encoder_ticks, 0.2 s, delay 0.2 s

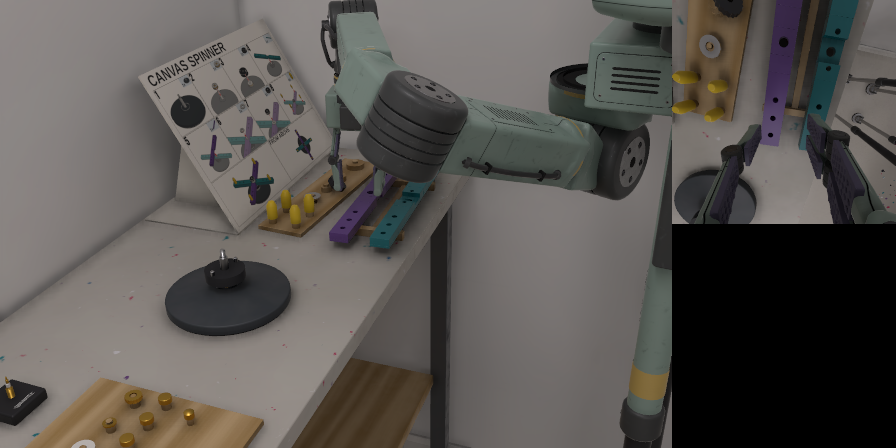R joints -73 109 72 127 64 93 16, 578 29 101, 0 1 -100, -96 -29 -1, 52. Torso joints 619. Camera 37 1022 595, 45 -77 -45, -87 -49 -5
1218,3287,2862,3489,2782,3106,2227,52,619

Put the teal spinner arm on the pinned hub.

1357,3278,2863,3547,2780,3085,2111,52,618
